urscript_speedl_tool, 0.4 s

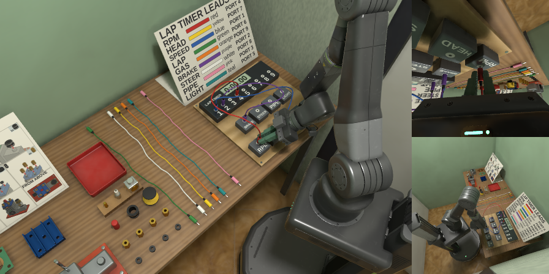R 205 974 648, -70 72 -3, 5 0 -100, 11. Base. Camera 1042, 1 83 56, 100 -1 0

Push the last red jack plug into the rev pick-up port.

speedl(in_tool([0.017, 0.001, 0.016, 0.00, 0.01, 0.00]), a=5)
rq_move(255)
set_base([0.000, 0.000, 0.000])
